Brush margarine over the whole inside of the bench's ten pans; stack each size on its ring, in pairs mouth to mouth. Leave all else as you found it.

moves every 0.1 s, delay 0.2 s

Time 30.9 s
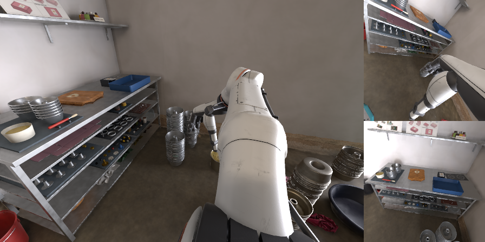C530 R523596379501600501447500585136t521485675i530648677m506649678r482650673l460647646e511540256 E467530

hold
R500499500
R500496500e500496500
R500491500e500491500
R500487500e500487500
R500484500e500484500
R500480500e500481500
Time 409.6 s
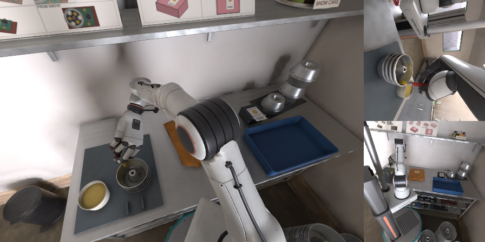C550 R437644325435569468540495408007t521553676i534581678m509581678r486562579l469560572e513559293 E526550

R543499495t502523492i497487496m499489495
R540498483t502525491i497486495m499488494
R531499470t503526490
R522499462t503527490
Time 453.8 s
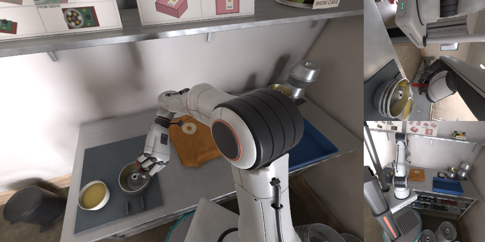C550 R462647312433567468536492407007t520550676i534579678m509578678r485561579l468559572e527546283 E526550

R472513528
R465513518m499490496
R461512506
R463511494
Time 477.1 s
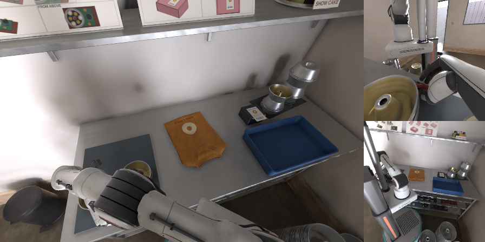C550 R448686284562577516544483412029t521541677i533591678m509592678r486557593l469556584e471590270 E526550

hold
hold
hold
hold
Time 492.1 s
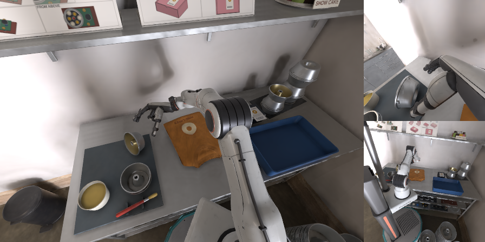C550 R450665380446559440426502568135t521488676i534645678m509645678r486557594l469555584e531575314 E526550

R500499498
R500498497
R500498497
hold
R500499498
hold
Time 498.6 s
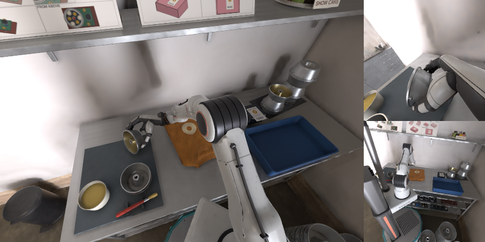C550 R437673363443558441429502570110t521501677i533635678m509629678r486560580l469560572e525569308 E526550

R500480496512492499500
R500487495517487499500
R501491496521484500500
R503493497523483500500
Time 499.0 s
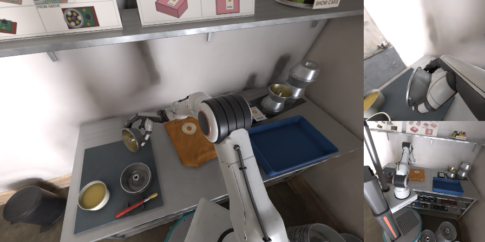C550 R437667363447563444425496566110t521501677i533635678m509629678r486560580l469560572e525565306 E526550

R504493499524483499500
R506494502524483499500
R509495506524483499500
R512495510524483499500
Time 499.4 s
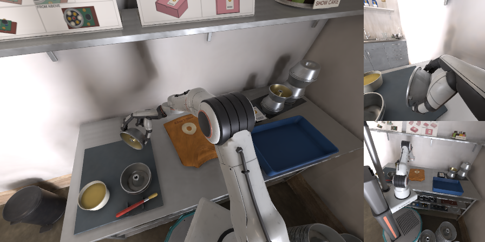C550 R439666363459579455413481545110t521501677i533635678m509629678r486560580l469560572e525562303 E526550

R515495516525484498500
R519495521525485498500
R526493527525486498500
R532491532524487497500
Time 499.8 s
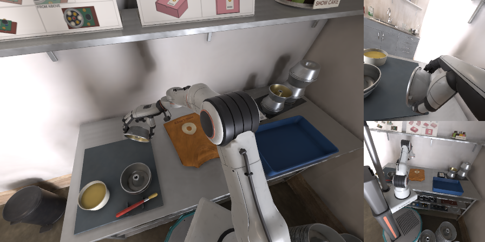C550 R444665369471594481404472508110t521501677i533635678m509629678r486560580l469560572e526560301 E526550

R539489538523489497500
R544488541521491497500
R548488541518494496500
R550487540515497496500
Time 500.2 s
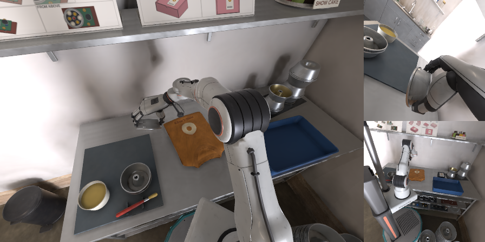C550 R456662383475596508404477482110t521501677i533635678m509629678r486560580l469560572e531559301 E526550

R552486538513500497500
R554486536512501498500
R556486533511503498500
R556486530509504498500
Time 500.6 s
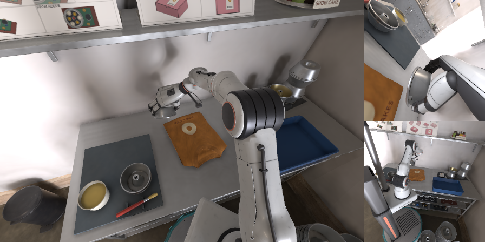C550 R480656404478592533405488470110t521501677i533635678m509629678r486560580l469560572e539559303 E526550

R557486528508505498500
R558486527507506498500
R561486525506507499500t503533499m499485499r500501499
R561486522506507499500
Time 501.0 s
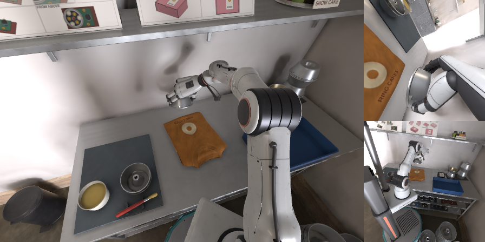C550 R504650419482587546404495473110t521501677i533635678m509629678r486560580l469560572e548560305 E526550

R562488519506508499500
R563488518506509499500
R564488517506509500500
R563488514506509500500
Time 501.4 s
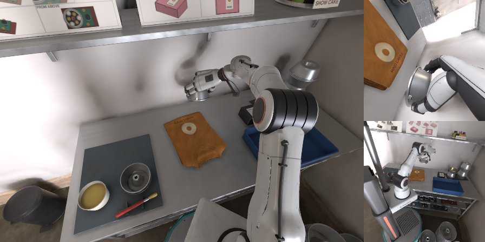C550 R531645429488583555402497482110t522501677i533635678m509629678r486561579l469560572e558561306 E526550

R565489512505509500500
R565489511505509500500
R565491509506510500500
R566491507506510500500t500533499m500485499
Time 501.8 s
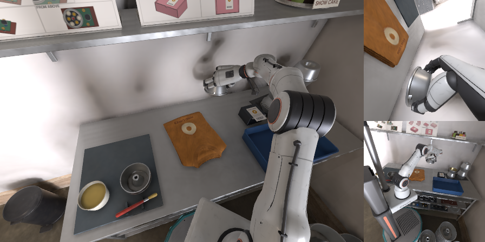C550 R560640437495578562400498495110t522501677i533635678m509629678r486561579l469560572e568564306 E526550

R565492505506510500500
R566493504506510499500
R566494502506510499500
R566494501506510499500
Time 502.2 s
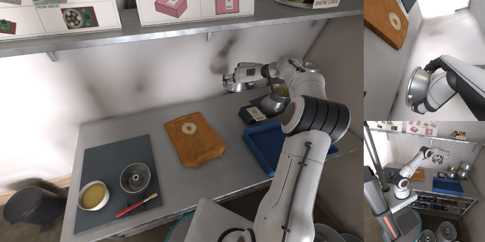C550 R585637440502573568400497507110t522501677i533635678m509629678r486561579l469560572e578568305 E526550

R566496500506510499500
R566498498507510499500
R566499496507510498500
R564499495507510498500
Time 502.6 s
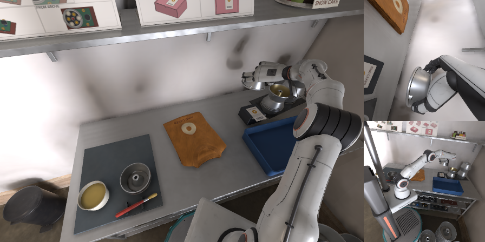C550 R618634442514567573403496523110t521501677i533635678m509629678r486561579l469560572e589574304 E526550

R560500494507510498500
R552501493506509498500
R541500493505507498500
R527500494503505498500
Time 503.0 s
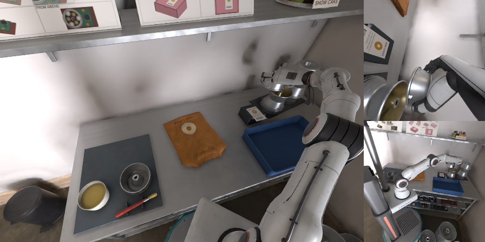C550 R647634440526559576407494536110t521501677i533635678m509629678r486561579l469560572e598581302 E526550

R513499497
hold
hold
hold
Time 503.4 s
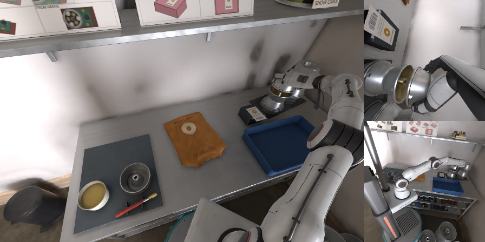C550 R660634438532555577409494542110t521501677i533635678m509629678r486561579l469560572e603585300 E526550

hold
hold
hold
hold
hold
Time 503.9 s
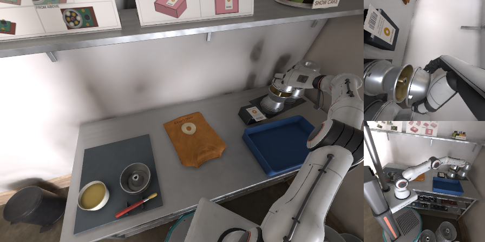C550 R660634438533555577410495542110t521501677i533635678m509629678r486561579l469560572e603585300 E526550

R498499499
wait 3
R498505496501500499500t500533499
R497511494
R498512495
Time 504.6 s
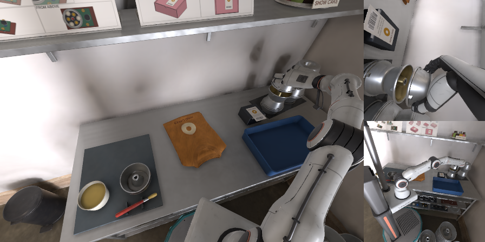C550 R660634438533555577410495542110t521501677i533635678m509629678r486561579l469560572e602585300 E526550

R499508497
R499507498
R499506498
R499505498
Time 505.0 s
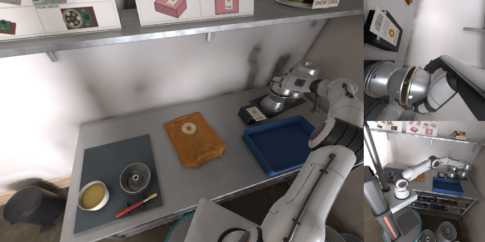C550 R659639437533554577410495542110t521501677i533635678m509629678r486561579l469560572e602583299 E526550

R499504499
R500502499
hold
hold
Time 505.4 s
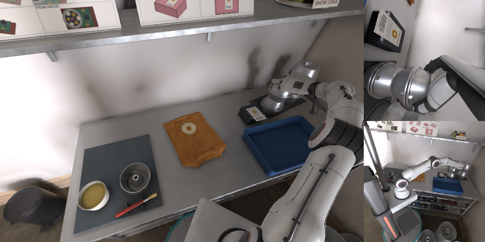C550 R659642436533554577410495542110t520501676i533635678m509629678r486561579l469560572e602583300 E526550

hold
R499500499
R499501499
R499501499t504533500
hold
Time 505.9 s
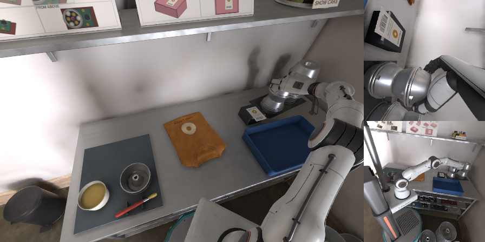C550 R659642436533554577410495542110t519501676i533635678m509630678r486561579l469560572e602584300 E526550

hold
Rt502517501i499491501m500492500
Rt499500500i500501500m500500501
Rt500499500m500501500
Rt500499500i500502500m500502500
Rt501499500i500502500m500502499
R500500499t501498500i500503500m500503500
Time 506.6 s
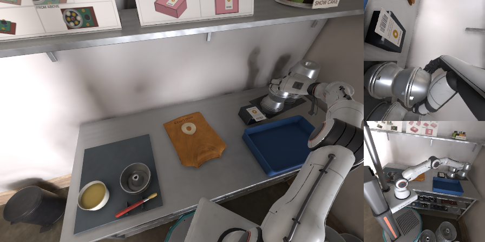C550 R659643436533554577410495542114t518499676i533637678m509631678r486561579l469560572e602584300 E526550

Rt502492500i500503501m500510500r500498505l501498504
Rt503488499i500510499m500514500l500498504
Rt502492500i500507500r500496506l501497508
Rt502496500r500498507l500499505
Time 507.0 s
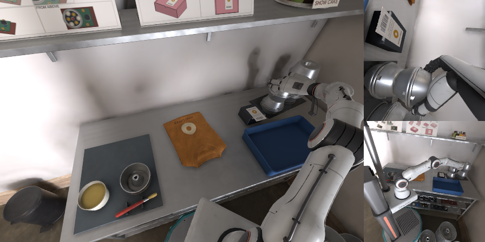C550 R659643436533554577410495542122t519495676i533640678m509636678r486560580l469559573e602584300 E526550

Ri500499500m500501500r500499506l500500505
Rr500501505l500500502
Rr500500503l501500502
Ri501504499r500500503l501500502
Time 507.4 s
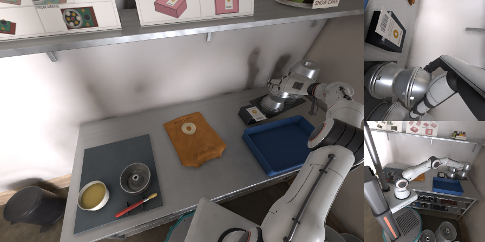C550 R659643436533554577410495542136t521486676i533646678m509647678r486557589l469557581e602584300 E526550

R498491497l501500502
R497478495l500499502
R495468489
R492470480
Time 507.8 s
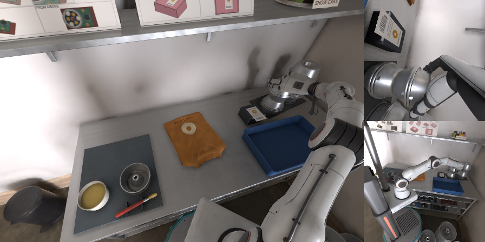C550 R659641436533554577410495542136t521486676i534645678m509647678r486557594l470556584e602583299 E526550

R492478480
R496489490l501500500
R499498498
hold
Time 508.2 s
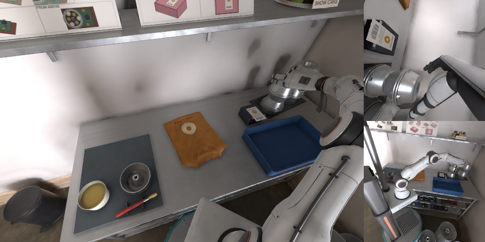C550 R657630430533554577410495543136t521486676i534646678m509647678r486557594l469555585e599571294 E526550

hold
R487498493498497499500t500508501i500495500m500494500
R474498486495494499500t500513501i500490500m500489500
R461498479491491498500t500513500i500490499m500488500
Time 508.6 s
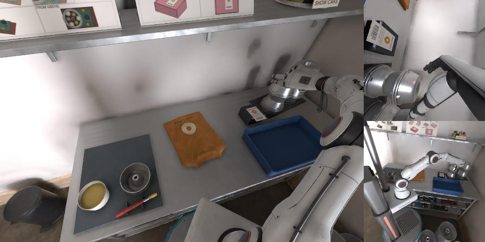C550 R656630429533554577409495542136t521486676i534646678m509647678r486557594l470556585e598571294 E526550

R454499473489489498500t500510500i500490500m500488500
R450501468487488498500t500511500i500488500m500488500
R448503464486486497500t500513500i500487500m500488500
R448504461485486497500t500511500i500489500m500488500
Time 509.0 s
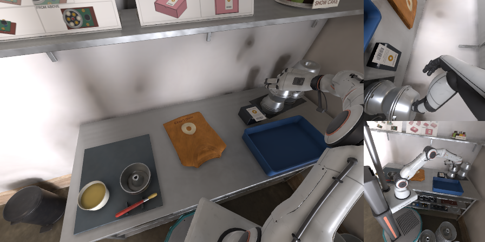C550 R638630420524563574404503529107t522503677i534631678m509631678r486557594l470556585e592561290 E526550

R449505460484486498500t500510500i500488500m500488500
R451506459484485497500t500509500i500488500m500488500
R451507458484484497500t500509500i500488500m500488500
R451508458483484496500t500509500i500488500m500488500
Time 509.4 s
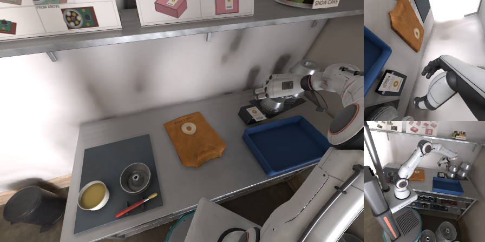C550 R616633403514576563401512508076t522517677i534615678m509615678r486557594l470556585e582551284 E526550

R451509458482483496500t500509500i500488500m500488500
R450510459481482495500t500510500i500488500m500488500
R450509460481482494500t500510500i500495500m500494500
R447509462481482494500t500511500i500495500m500495500
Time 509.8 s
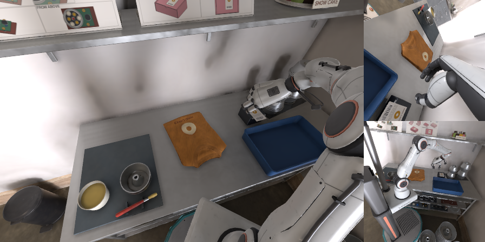C550 R594638384507589546404518480049t522529677i534599678m509599678r486557594l470556585e573545280 E526550

R446509464482482494500t500502499m500497499
R445509466483482494500t501511497i499491498m500492498r500501497l500500497
R443509467483482493500t500503500i500498500m500498500r499500500l500500501
R441509468484483493500t500507499i500497499m500498499r500500499l500500499
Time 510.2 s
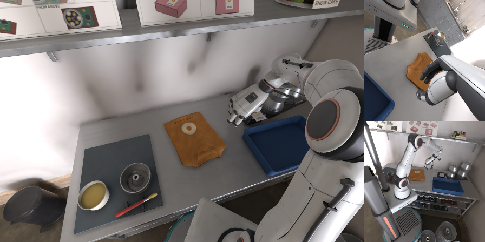C550 R572642368508597524415519451033t522538676i534592678m509592677r486557594l470556584e563542280 E526550

R441508467486484494500t499496501i501503501m500502501r500500502l500500502
R442508466487485494500t499499501
R443508464488485494500i500502501m500502501r500500501
R444508462489486494500
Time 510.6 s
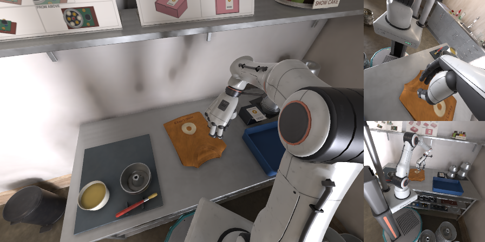C550 R547646353516599506433515428026t522542676i534590678m509590677r486557593l470555584e552541281 E526550

R445507460490487494500
R448508458490487494500
R450508456491487494500
R451508452491488494500
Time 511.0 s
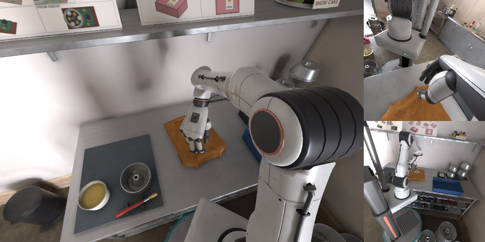C550 R524650337526596495451509413028t521542677i534591678m509591678r486557594l470556585e541541281 E526550

R453508451491488494500
R454509449491487493500
R455509448492486492500
R455509448492486492500
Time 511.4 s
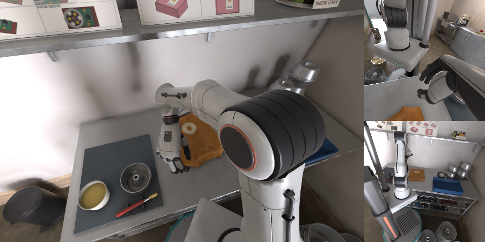C550 R503653317538592490470503405028t521542677i534591678m509591678r486557594l470556585e529542279 E526550

R455510448492485492500
R452514451492483492500
R450518456493481492500
R447524462494480492500
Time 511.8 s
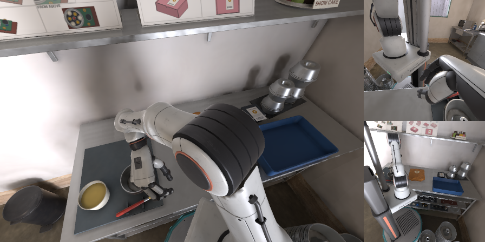C550 R485657296552585492493495400028t521542677i534591678m509591678r486557594l470556585e513547276 E526550

R448528467495480493500
R453530474496481494500
R462529480497484496500
R473524486498488498500
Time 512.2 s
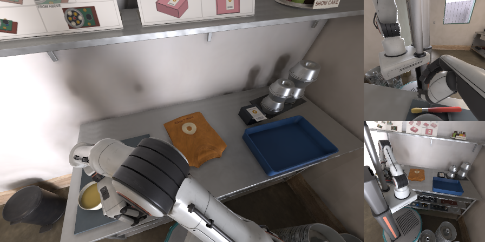C550 R463667281563577503522486403028t521542677i534591678m509591678r486557594l470556585e489563272 E526550

R482517491499491500500
R491509496
R498503498
hold
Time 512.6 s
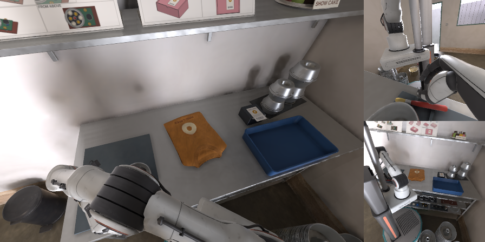C550 R452675277565575513538483409028t521542677i534591678m509591678r486557594l469556585e476579267 E526550

hold
hold
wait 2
R503500502
hold
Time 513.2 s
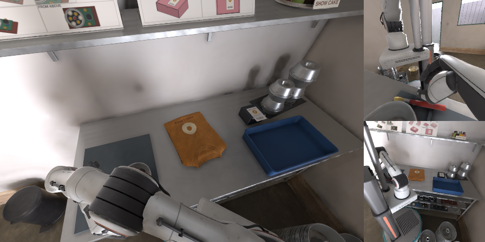C550 R451676276564576512538483409028t521542677i534591678m509591678r486557594l470556585e475579267 E526550

hold
hold
R498505506
R495510513500501500500
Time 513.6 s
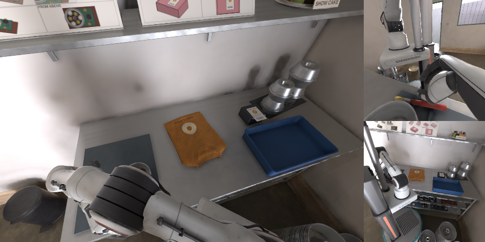C550 R452676277564576512538483409028t521542677i534591678m509591678r486557594l470556585e475579267 E526550

R494514516499502500500
R495515514500502500500
R497515510
R498514506
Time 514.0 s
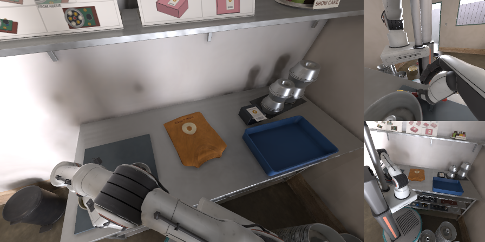C550 R450680281565575511536482408028t521542677i534591678m509591678r486557594l470556585e474585270 E526550

R499513503
R500512502500500501500
R501507502
hold
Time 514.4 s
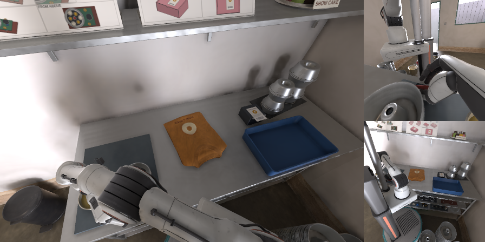C550 R448687284565575510535483408028t521542677i534591678m509591678r486557594l470556585e472592273 E526550

Rt499498500
hold
Rt499497500
hold
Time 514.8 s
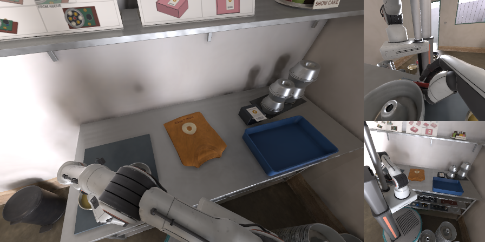C550 R448688285565576510535483408026t522544676i534591678m509591678r486557594l470556585e471593273 E526550

Rt499502500i500495500m500496500
Ri500494500m500495500
Rt499503501i500494500m500495500
Rt499503501i500494500m500494500
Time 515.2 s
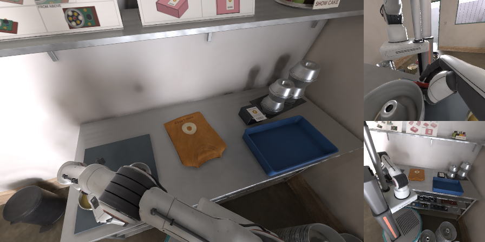C550 R448688285565576510535483408024t522544676i534588678m509590678r486557594l470556585e471593273 E526550

Rt499504500i500494500
Rt499506499i500494499m500493499
Rt500506500i500493500m500493499
Rt500501500i500499500m500493499
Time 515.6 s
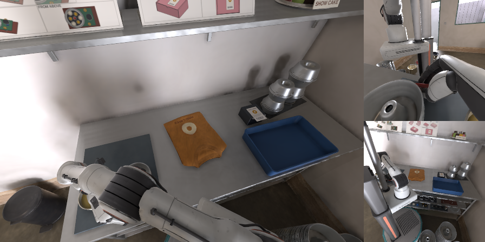C550 R448688285565576510535483408015t521547677i534581679m509587679r486557594l470556585e471593273 E526550

Rm499492499
Rm499492499
Rm499492498
Rm500491498
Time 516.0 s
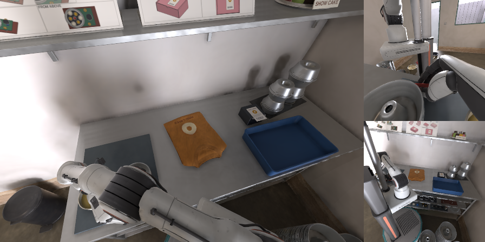C550 R448688285565576510535482408013t521548677i534580679m509584680r486557594l470556585e471593273 E526550

Rm500491498
Rm499491498
Rt501510497i499494498m498493496r500500499l501500499
R502502502t502521493i498489496m498488493r500500496l501500496
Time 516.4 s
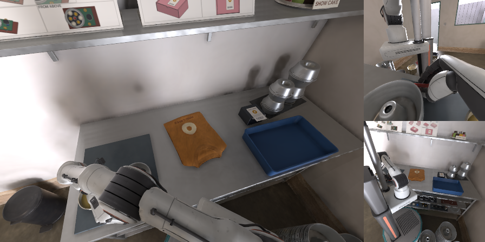C550 R448688284565576509535482408012t521548677i534580679m510582680r486557594l470556585e471593273 E526550

Rt503529490i497485494m498483491
Rr500500496l501501496
R501497501i496485494r500500496l501501496
R500485501t504525491m498482491r500500496
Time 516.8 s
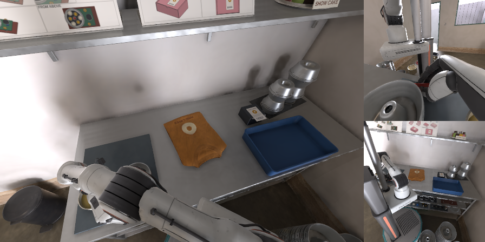C550 R448688284565576510535482408008t520552676i534579678m510582679r486557591l470556582e471593273 E526550

R497472498500501503500m499484493r500501496l500501497
R487466490497502510500t504523492i497486495m499486493r500501496l500501497
R475468484494503517500t503522492i497487495m499487494r500501496l500501497
R466473483492502523500t503525491i497486495m499486493r499501496l500501497
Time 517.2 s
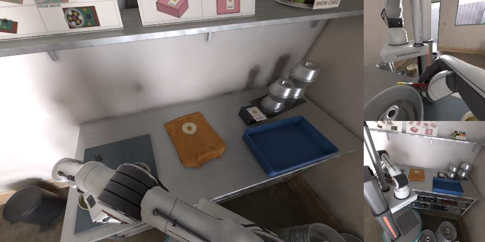C550 R446680284562578509535483408007t521551676i534579678m509580679r486558585l470557577e473588272 E526550

R460474487491501527500t504526490i497484494m500485493l500501497
R458470497494499529500m500486493r499502498l500501498
R459463507497497530500t503527490
R462457514500495530500i496485494r500502499
